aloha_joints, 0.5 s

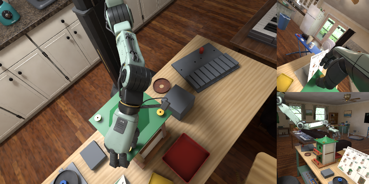R joints 40 36 67 -34 -63 44, 598 -558 350, 5 -25 -97, 17 -95 25, 43, tips 18 21 149, 30 84 150, 8 83 150, -13 48 79. Torso joints 826. Base. Camera 770 -559 915, -43 31 -85, 78 60 -18
[0.694, 0.620, 1.173, -0.598, -1.105, 0.776, 0.38, 0.018, 0.021, 0.149, 0.030, 0.084, 0.150, 0.008, 0.083, 0.150, -0.013, 0.048, 0.079, 0.826, 0.000, 0.000, 0.000]

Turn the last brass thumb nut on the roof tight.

[0.742, 0.661, 1.106, -0.577, -1.052, 0.753, 0.28, 0.021, 0.032, 0.148, 0.031, 0.084, 0.150, 0.008, 0.083, 0.150, -0.013, 0.049, 0.079, 0.826, 0.000, 0.000, 0.000]
